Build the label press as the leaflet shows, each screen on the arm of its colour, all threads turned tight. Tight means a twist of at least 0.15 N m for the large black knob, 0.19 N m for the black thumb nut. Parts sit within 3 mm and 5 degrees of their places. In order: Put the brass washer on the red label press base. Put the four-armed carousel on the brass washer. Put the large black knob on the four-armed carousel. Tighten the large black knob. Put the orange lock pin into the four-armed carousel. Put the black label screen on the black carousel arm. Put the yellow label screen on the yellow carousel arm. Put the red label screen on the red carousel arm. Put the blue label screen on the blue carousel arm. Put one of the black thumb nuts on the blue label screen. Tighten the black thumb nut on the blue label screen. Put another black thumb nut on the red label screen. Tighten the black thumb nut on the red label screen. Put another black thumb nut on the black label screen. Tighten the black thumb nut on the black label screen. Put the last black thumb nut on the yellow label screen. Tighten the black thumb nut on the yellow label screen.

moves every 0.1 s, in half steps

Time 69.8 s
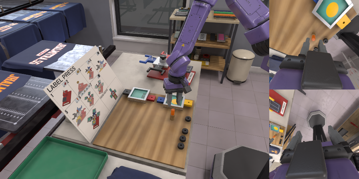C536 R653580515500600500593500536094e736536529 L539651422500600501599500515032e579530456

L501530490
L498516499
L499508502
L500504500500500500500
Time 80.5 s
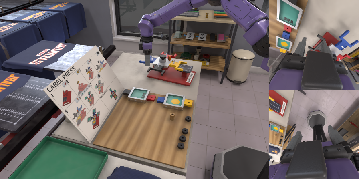C536 R654580515500600500593500536094e736536529 L512637498501600500501500600053e584545477

L386544394500534503500e405554445
L387550395500532503500
L393556400502530501500
L411572416500526500500
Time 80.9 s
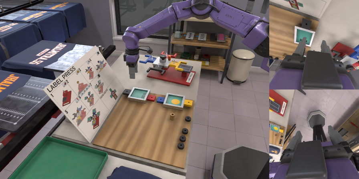C536 R654580515500600500593500536094e736536529 L491647477501600500523500597053e568555466

L433582437499520502500
L460580463500512503500
L480564486500506503500
L496540499
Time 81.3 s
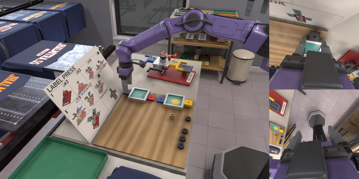C536 R653580515500600500593500536094e736536529 L484660470501600500531500595053e560569459

L500522503
L502510501
L500506500
hold
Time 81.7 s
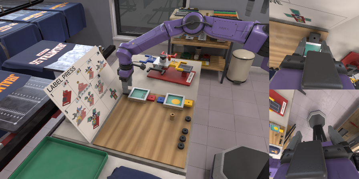C536 R653580515500600500593500536094e736536529 L484662471500600500531500595053e559572459

hold
L502500501
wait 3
L500510500500502500500
L500520500
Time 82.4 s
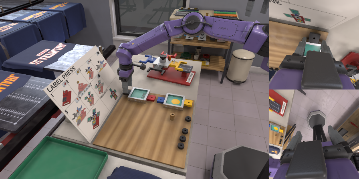C536 R653580515500600500593500536094e736536529 L484662471500600500531500595053e559572459

L500528500
L500528500
L499520502
L502514501
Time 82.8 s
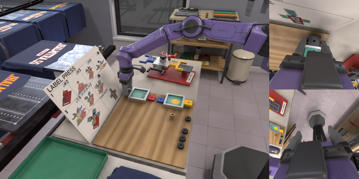C536 R653580515500600500593500536094e736536529 L484667471500600500531500595053e559576459

hold
hold
L500502500
hold
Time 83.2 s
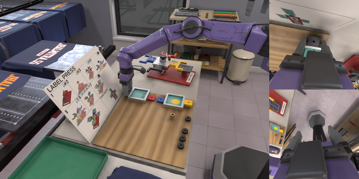C536 R653580515500600500593500536094e736536529 L484668471500600500531500595053e559577459

hold
hold
hold
L501498498500500500492
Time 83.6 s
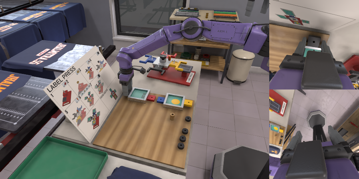C536 R653580515500600500593500536094e736536529 L484668471500600500531500595049e559577459

L500498497500500500460
L498498499500500500460
L498500499500500500490
L500500500500500500490
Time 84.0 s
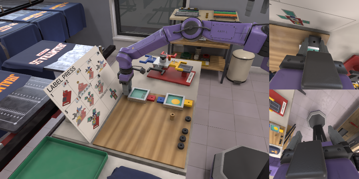C536 R653580515500600500593500536094e736536529 L484668471500600500531500595039e559577458

L500496500500500500490
L500486500
L502470501500502500500
L510450506500510500500
L521432518500522500500e520432523
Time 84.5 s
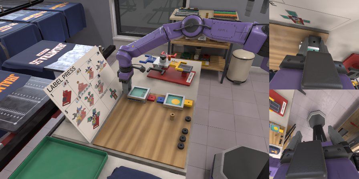C536 R653580515500600500593500536094e736536529 L484664471500600500533500594039e559573459

L545428539500544500500e536416538
L568436559500564500500
L585446573500584500500
L591452578498594499500
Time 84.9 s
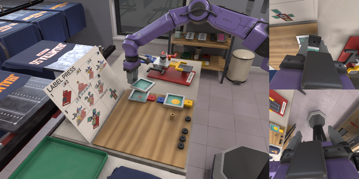C536 R653580515500600500593500536094e736536529 L493653479499600500562500579039e566558466

L591454578498600499500
L589456577498604499500
L589456577498604499500e555438519
L589456577498604499500e555444516
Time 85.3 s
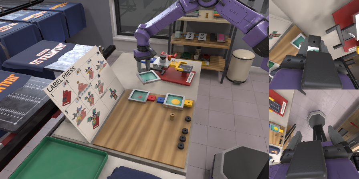C536 R653580515500600500593500536094e736536529 L509646493499600500596501529039e576546470

L591456578498600499500e555448513
L591458575498594499500e552454510
L585470570500580497500e545466509
L573488560501562498500
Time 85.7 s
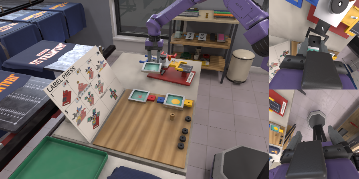C536 R653580515500600500593500536094e736536529 L524639506499600500596500473039e585537472

L547510540501538498500
L524524524500520500500
L509524508
L502518501
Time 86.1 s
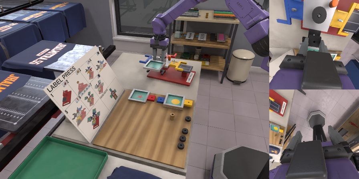C536 R654580515500600500593500536094e736536529 L530641511500600500590500457039e587538474

hold
L501504498
hold
hold
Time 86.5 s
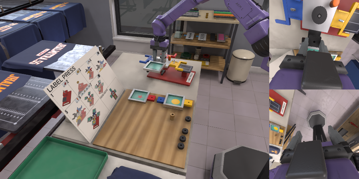C536 R653580515500600500593500536094e736536529 L530643511500600500590500457039e587538474

hold
hold
hold
L500498500
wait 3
L500500500
L500502500
L499504502500498500500
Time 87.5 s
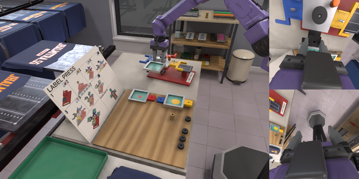C536 R653580515500600500593500536094e736536529 L530643512500600500590500457039e587538474

L500508500
L500510500
L500512500
L500514500
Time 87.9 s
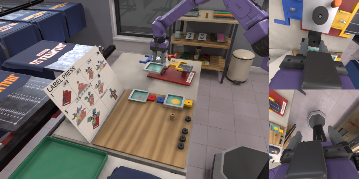C536 R653580515500600500593500536094e736536529 L530644512500600500591500458039e586539475

L500514500
L500512500
L500512500
L500512500
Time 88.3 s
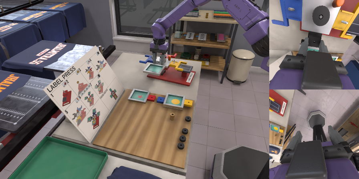C536 R653580515500600500593500536094e736536529 L530647512500600500591500458039e585541475

L501512498
L501512498
L501512498
L500514500
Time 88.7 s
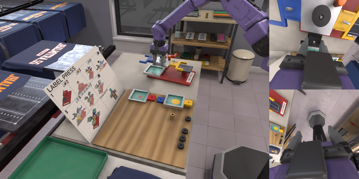C536 R653580515500600500593500536094e736536529 L530649512500600500591500457039e585542476

L500512500
L500510500
hold
hold
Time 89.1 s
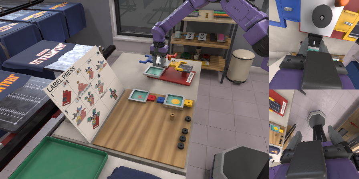C536 R654580515500600500593500536094e736536529 L530651512500600500590500457039e584543476

hold
hold
L501504498500500500511
hold
hold
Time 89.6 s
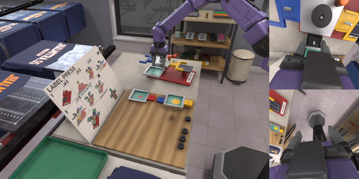C536 R654580515500600500593500536094e736536529 L530651512500600501591500458050e584543476

L500500500
L500492500
L500478500
L501456496500504500500
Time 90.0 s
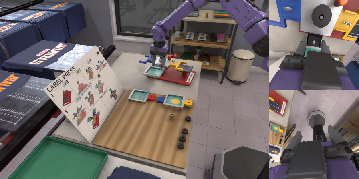C536 R653580515500600500593500536094e736536529 L530650512500600500591500457050e585542476

L507432485500508500500
L519434456499522502504
L539460418499540502500e525430450
L555494384498558499500e516432435
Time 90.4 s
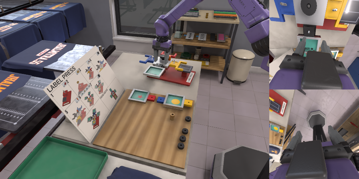C536 R654580515500600500593500536094e736536529 L534641503499600500583501444054e588533470

L562514366498572499500
L563520362498582499500
L563522362498588499500
L565522363498590499500
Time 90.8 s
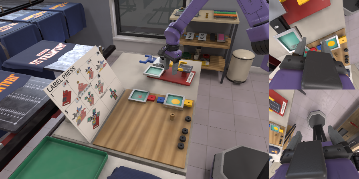C536 R653580515500600500593500536094e736536529 L545644479500600500548500412054e588523455

L565522363498590499500
L564522365500588500500
L564524365500586500500
L560536375500576500500
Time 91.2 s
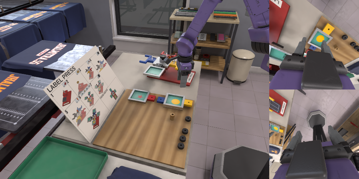C536 R653580515500600500593500536094e736536529 L556648456500600501497501400054e587518437

L550556396497564500500
L536568428497548500500
L518568460497530500500
L506552484
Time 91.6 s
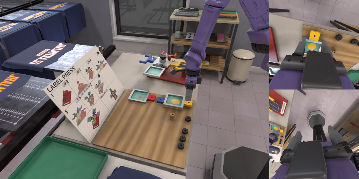C536 R653580515500600500593500536094e736536529 L562659445500600500470500405054e580521433

L501532496
L500516497
hold
L501504498500500500500
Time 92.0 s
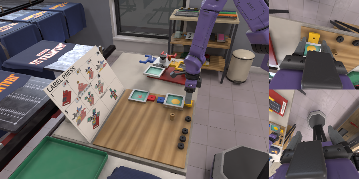C536 R654580515500600500593500536094e736536529 L562662444500600500470500405054e577525435

L500502500
hold
hold
hold
L500510500
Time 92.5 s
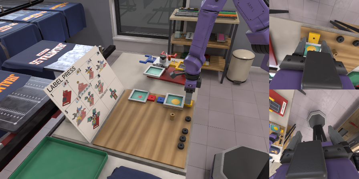C536 R653580515500600500593500536094e736536529 L562662444500600500469500405054e577525435

L499522502500502500500
L499530502
L500528503
L500520503
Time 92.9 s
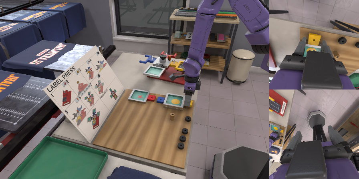C536 R653580515500600500593500536094e736536529 L562666444500600500469500405054e573528438

L499512502
L500506500
L501504498
hold
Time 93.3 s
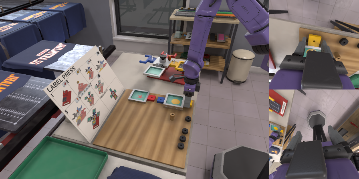C536 R654580515500600500593500536094e736536529 L561668445500600500468500405054e572530439

hold
hold
L502500501
hold
L500500500500500500460
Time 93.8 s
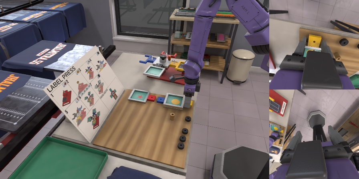C536 R654580515500600500593500536094e736536529 L562668445500600500468500405054e572530439

L500500500500500500460
L500500500500500500460
L500500500500500500490
L500498500500500500490
L500484500500500500490
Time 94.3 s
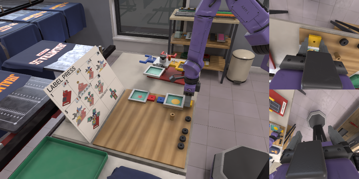C536 R653580515500600500593500536094e736536529 L562668445500600500468500405039e572530439

L500468503500498500500
L500446516500484500500
L498432533500464500500e552450479
L495434564500434500500e554456507
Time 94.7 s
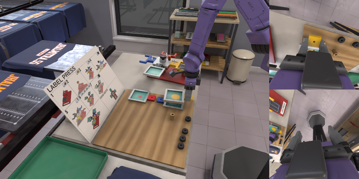C536 R653580515500600500593500536094e736536529 L561659448500600500481500402039e578524436

L494446590500408500500e550470540
L492460607500390500500e545482568
L493466610502382501500e547490577
L495470607502378501500e550496577
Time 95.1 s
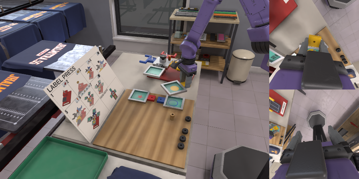C536 R653580515500600500593500536094e736535529 L560652465500600500543500410039e586520445

L495470601502376501500e554500578
L495470598502376501500e557506578
L493470597502376501500e561510579
L495472598500376500500e564516579
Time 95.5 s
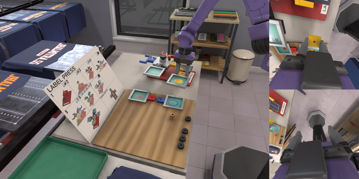C536 R653580515500600500593500536094e736536529 L559647482500600499593500463039e596520459

L495472598501376498500e565522577
L495472598503376500500
L495470598502376501500
L494470603502376501500
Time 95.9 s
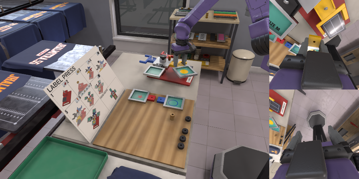C536 R653580515500600500593500536094e736535529 L558642499500600500593500536039e608524472

L492468607500380500500
L492474607500390500500
L493484600500406500500
L496506573500432500500
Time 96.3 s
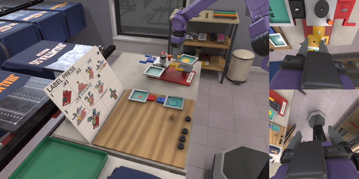C536 R654580515500600500593500536094e736535529 L556638517500600499554501584039e614532482

L496524544503460500500e499538528
L498530517503482500500e497526519
L500522506e497516510
L500512500500498500500
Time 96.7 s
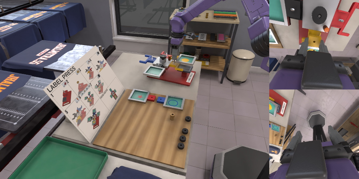C536 R653580515500600500593500536094e736536529 L556642521500600500543500590039e614537486

hold
hold
L500500500
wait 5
L501500498
L500502497
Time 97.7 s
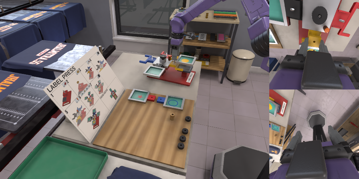C536 R653580515500600500593500536094e736536529 L556643521500600500543500590039e614538486

L500504497500502500500
L500508497
L500512497
L501512498
